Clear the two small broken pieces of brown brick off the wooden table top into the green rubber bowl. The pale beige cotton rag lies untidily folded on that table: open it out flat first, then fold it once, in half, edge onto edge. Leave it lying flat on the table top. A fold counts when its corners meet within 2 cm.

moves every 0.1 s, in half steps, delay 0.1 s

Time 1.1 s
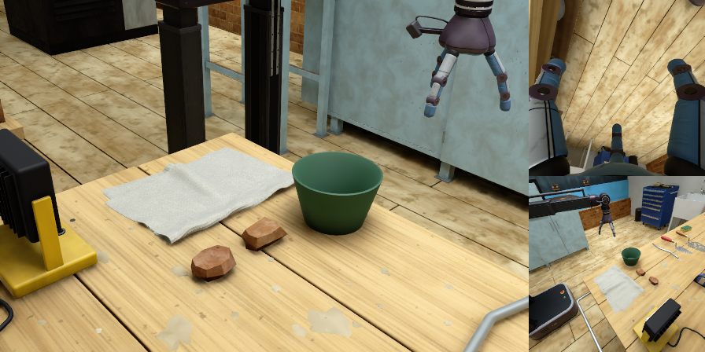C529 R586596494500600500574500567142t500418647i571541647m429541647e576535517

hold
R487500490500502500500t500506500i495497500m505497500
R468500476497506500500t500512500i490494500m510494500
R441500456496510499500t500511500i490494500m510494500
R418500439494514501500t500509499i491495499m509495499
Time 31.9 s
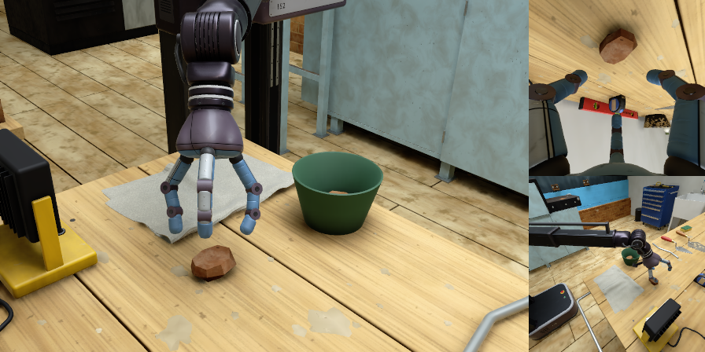C529 R482610409500585447586473457091t500446647i547527647m453527647e484558466

R500534500e502538507
hold
hold
hold
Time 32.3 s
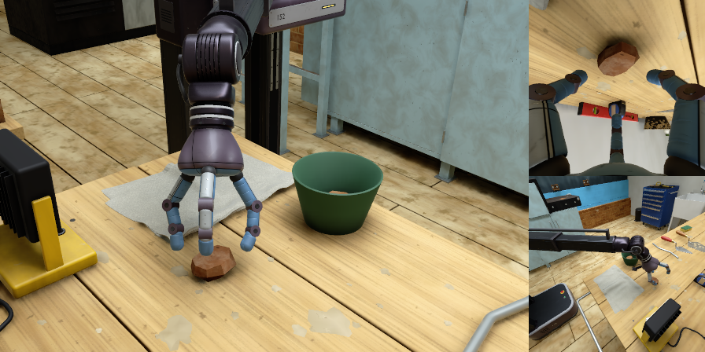C529 R482614408500584446586473458091t500446647i547527647m453527647e484563467

hold
R500508500e503508500
R500522500e503524500
R500540500e503538500
R500548500e503548500
R500544500e502544501
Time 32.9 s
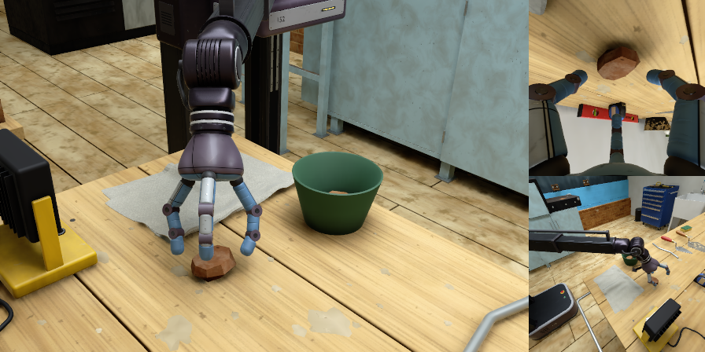C529 R482618408500584446586473458091t500446647i547527647m453527647e484568467

hold
hold
hold
hold
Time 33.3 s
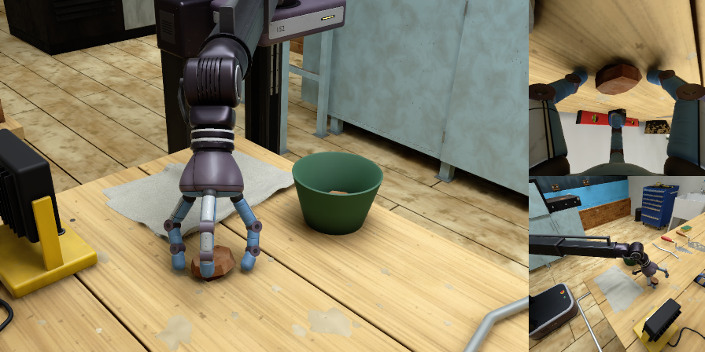C529 R482623409500584446586473458091t500446647i547527647m453527647e484571467

Rt500503500i497499500m502499500
Rt500508500i493496500m507496500
Rt500512500i489494500m510494500
Rt500512500i490494500m510494500
Rt500512500i490494500m511494500
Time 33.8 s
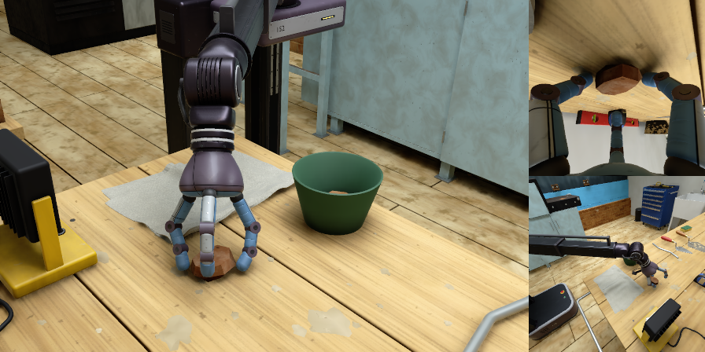C529 R482623408500584446586473458070t500458647i537522647m462522647e484571467

Rt500499500i490494500m511494500
Ri490493500m511494500
Rt500503499i499499499m501499499
Rt500510498i497498498m503498498
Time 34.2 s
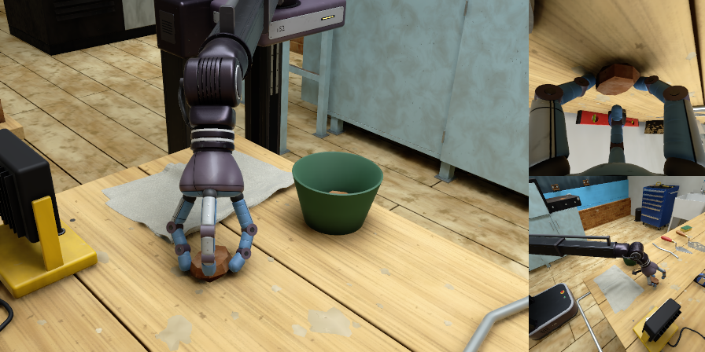C529 R482623408500584446586473458054t500459647i528517647m473515647e485571467

R500500500t500514498i494496497m506496497
Rt500511498i491494497m508495497
Rt500510498i491493497m507496497
Rt500509498i492491497m505497498
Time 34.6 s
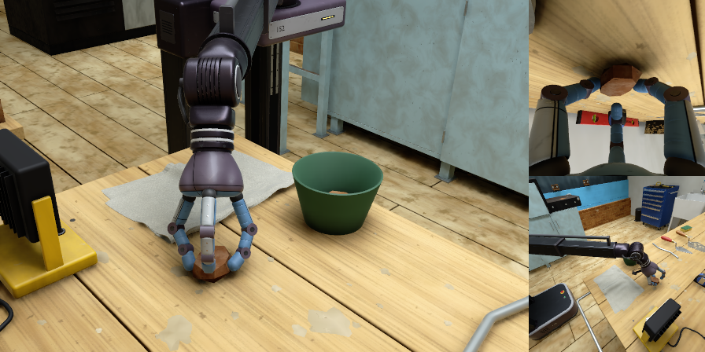C529 R482623409500584446586473458042t500467646i525519645m480511643e484571467

Rt500509498
Rm502499500
Ri493490498
hold
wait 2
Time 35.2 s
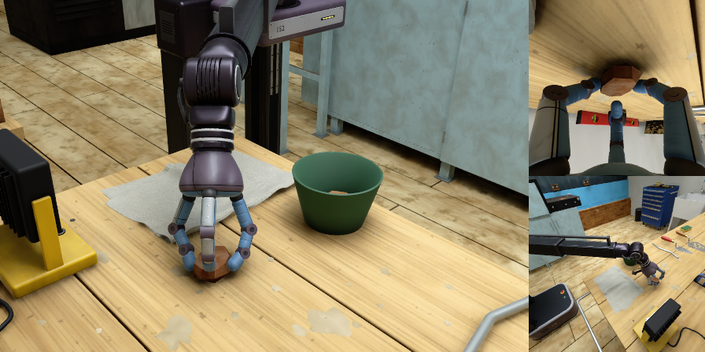C529 R482623409500584446586472458039t500467646i525518646m483509643e484571467

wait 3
Ri494489497
hold
R502500501
R508500513
R514500528
R523500547
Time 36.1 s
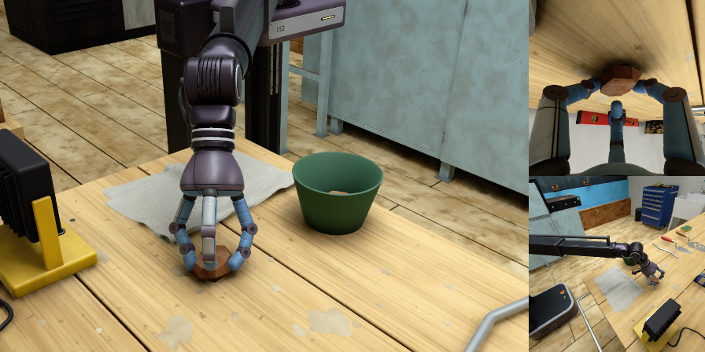C529 R483623410500584446586472458039t500467646i525518646m483509643e485571469

R527500560i495488497
R532500568
R534500572
R534500572
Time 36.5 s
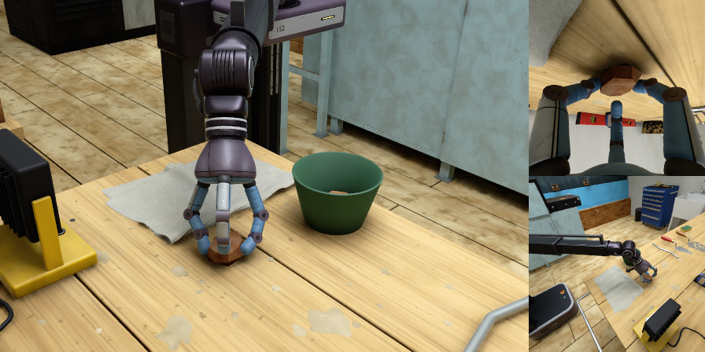C529 R487623421500584445586472458039t500467646i525518646m483509643e490571479

R532502568
R527502557
R521502543
R511502526
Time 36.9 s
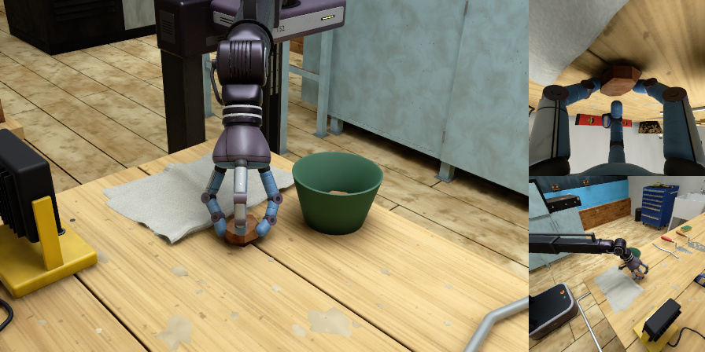C529 R492623431500584446586472458039t500467646i525518646m483509643e494571489

hold
R502500504
Rt500510497i496488497
hold
hold
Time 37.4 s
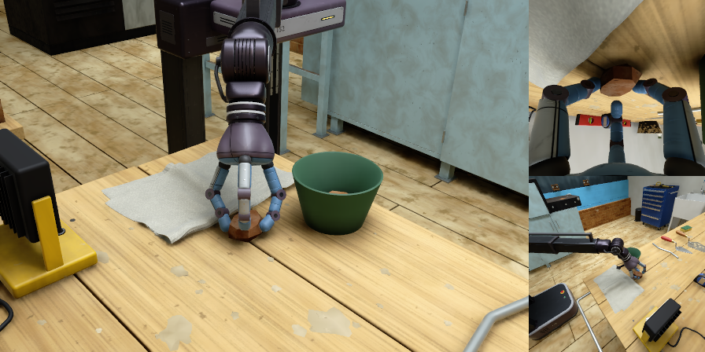C529 R493623433500584445586472458039t500467646i525518645m483509643e494571491

Rt500505499i498495499
Rt500499500i499500500
Ri501500500m499501500
Rt500499500i502500500m498501500
Rt500498500i503500500m497501500
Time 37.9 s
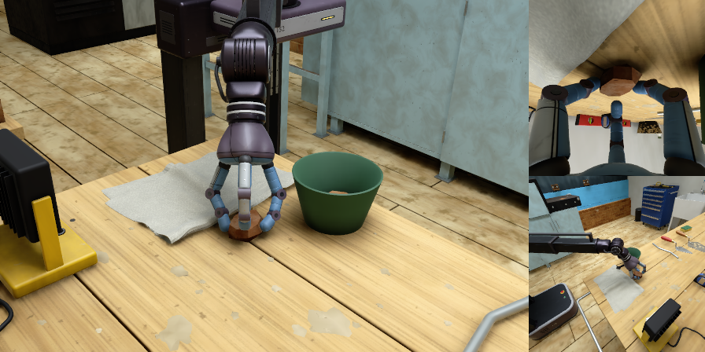C529 R493623433500584445586472458042t500465647i525520645m482510643e495571491

Rt500498500i504501500m497502500
Rt500491500i510503501m487508503
Rt500487500i515505501m481511503
Rt500491500i511503501m483510503
